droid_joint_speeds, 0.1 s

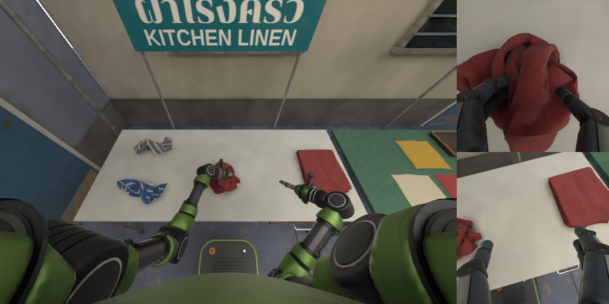R joints 44 -21 130 53 -99 57, 403 -343 1053, 60 -12 -79, -19 -98 0, 126, tips 0 -75 146, 12 74 147, -12 74 147. L joints -15 4 79 42 -59 77, 558 36 864, 42 -3 -91, -8 -100 0, 74, tips 0 47 146, 12 -45 147, -12 -45 147. Torso joints 774. Base. Head 0 55. Camera 104 -1 1769, 57 0 -82, 0 -100 0

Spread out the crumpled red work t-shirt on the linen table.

[0.00, 0.00, 0.00, 0.00, 0.00, 0.00, 0.00, 0.000, 0.000, 0.000, 0.000, 0.000, 0.000, 0.000, 0.000, 0.000, 0.00, 0.00, 0.00, 0.00, 0.00, 0.00, 0.47, 0.000, -0.026, 0.000, 0.000, 0.027, 0.000, 0.000, 0.025, 0.000, 0.000, 0.000, 0.000, 0.00, 0.00, 0.00]
